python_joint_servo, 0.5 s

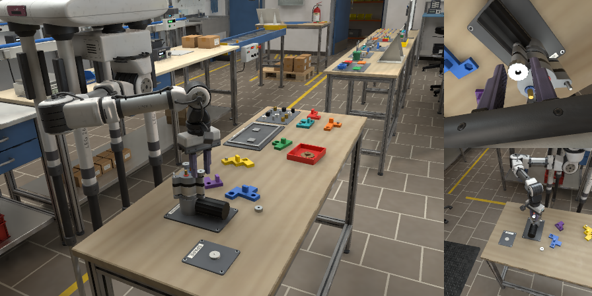R joints 75 91 -84 125 95 -96 -112, 619 -83 147, -2 -1 -100, -29 -96 2, 31. Torso joints 669. Base. Camera 1315 -788 628, -60 70 -39, 76 64 -4
arm.servo_j([1.302, 1.584, -1.462, 2.189, 1.650, -1.671, -1.959])
arm.gripper.move(0.031)
torso.move(0.669)
base.move(0.000, 0.000, 0.000)

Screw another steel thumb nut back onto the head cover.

arm.servo_j([1.299, 1.547, -1.462, 2.192, 1.617, -1.691, -2.528])
arm.gripper.move(0.020)
torso.move(0.676)
